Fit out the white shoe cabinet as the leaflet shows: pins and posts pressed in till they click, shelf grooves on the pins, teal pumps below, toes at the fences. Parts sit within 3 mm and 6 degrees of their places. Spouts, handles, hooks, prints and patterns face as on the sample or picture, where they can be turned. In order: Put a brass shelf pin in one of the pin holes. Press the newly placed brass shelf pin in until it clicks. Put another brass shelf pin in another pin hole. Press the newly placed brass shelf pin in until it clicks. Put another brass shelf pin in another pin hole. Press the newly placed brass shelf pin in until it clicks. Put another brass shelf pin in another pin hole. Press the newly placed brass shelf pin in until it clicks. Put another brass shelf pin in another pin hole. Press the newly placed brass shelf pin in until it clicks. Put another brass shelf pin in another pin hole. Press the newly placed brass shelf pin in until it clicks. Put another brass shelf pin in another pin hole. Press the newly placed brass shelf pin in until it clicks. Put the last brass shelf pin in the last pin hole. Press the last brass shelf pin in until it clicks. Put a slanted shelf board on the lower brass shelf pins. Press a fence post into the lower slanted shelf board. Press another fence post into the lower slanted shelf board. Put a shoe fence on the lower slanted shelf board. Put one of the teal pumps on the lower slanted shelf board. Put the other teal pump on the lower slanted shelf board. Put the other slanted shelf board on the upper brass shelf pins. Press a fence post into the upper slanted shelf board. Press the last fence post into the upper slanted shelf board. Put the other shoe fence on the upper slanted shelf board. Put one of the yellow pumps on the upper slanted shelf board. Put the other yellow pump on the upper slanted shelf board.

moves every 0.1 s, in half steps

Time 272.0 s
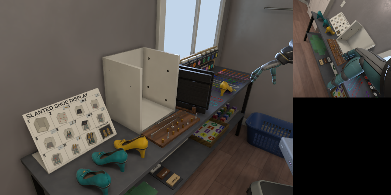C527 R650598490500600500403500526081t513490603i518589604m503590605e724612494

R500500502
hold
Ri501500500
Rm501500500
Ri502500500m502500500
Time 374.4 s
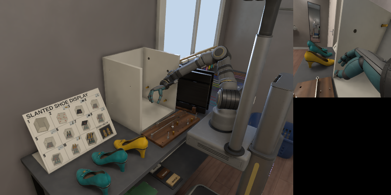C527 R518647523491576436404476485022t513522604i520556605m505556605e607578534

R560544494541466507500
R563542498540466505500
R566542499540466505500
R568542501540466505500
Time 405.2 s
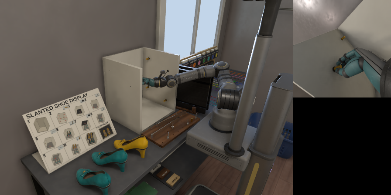C527 R489619526432503427427500568008t513528604i521547605m505550605e616604546

R524504515t500494500i500509500m500506500
R524510505i499507500
R523512493i499504500
R515510486t500499501
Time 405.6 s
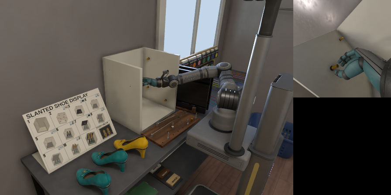C527 R492620527432503427427500568021t513523604i520556605m505556605e620605546

R507506484
R499502486
R495502489e497512503
R493500489e492504502
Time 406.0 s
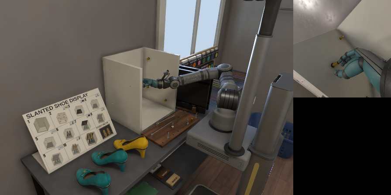C527 R493621525432503427427500568022t513522605i520557605m505556605e621607546

R491500488e492498502
R488500484e488488501
R485500481e484482500
R485500479e484482500
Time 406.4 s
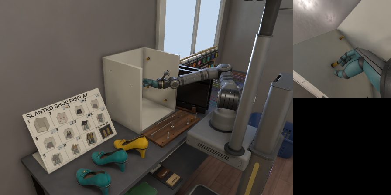C527 R493621525431502427427500569022t513522605i520556605m505556605e620606546

R484500477i500501501e484482500
Re485488499
hold
hold
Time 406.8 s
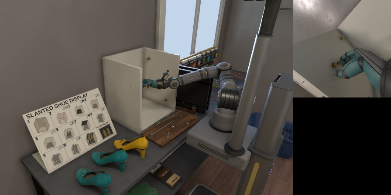C527 R492621525431502428428500569021t513522605i520555605m505556605e619604546

Ri500503502
hold
hold
R496500491i500504501
R504500501e511516502
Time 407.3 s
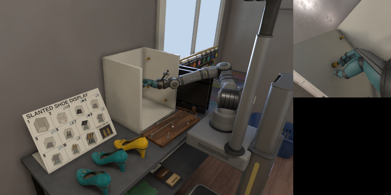C527 R492621525431502428428500569021t513522605i520555605m505556605e619605546

R511500510i501504501
R515500519501500498500i501504501
R519500530499502496500i500502500
R523500538498506492500i500499499
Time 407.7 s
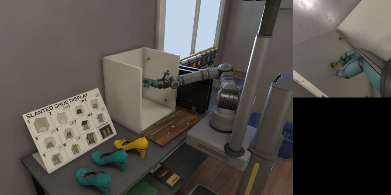C527 R494621526432503427427501568023t513522605i520559606m505556605e622606546

R519500547494510485500i500497499
R515500554493516477500
R509498564489522470500
R505498567487526464500
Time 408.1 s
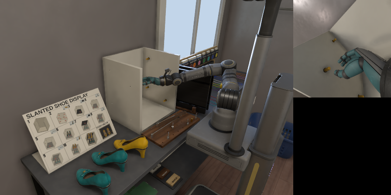C527 R497621534427508432433510573022t513522605i520557605m505556605e625598543

R504500569487528460500
R501502567486530458500
R501502566486532458500
R502502563487532460500
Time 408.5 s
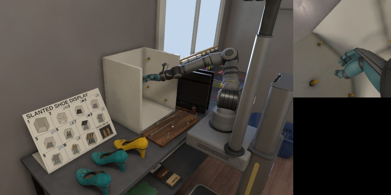C527 R497622545421520442448529581022t513522605i520557605m505556605e618578532

R503502559487532460500
R505504556487534460500
R508504552487536460500
R510506545489536461500
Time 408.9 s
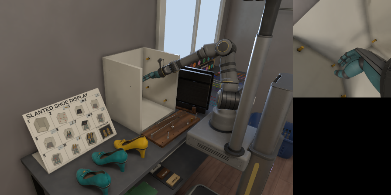C527 R497624554418534454470544585022t513522605i520557605m505556605e604563516

R514512536489538463500
R520522526487540464500
R529534512488542466500
R538546495486544468500
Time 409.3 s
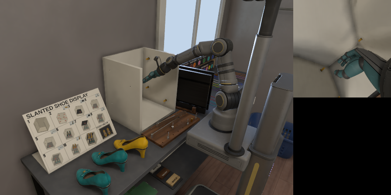C527 R500628559418548467497553585022t513522605i520557605m505556605e595559505

R550556476487544470500
R561564461487546472500
R572572446487546472500
R580574438489544472500
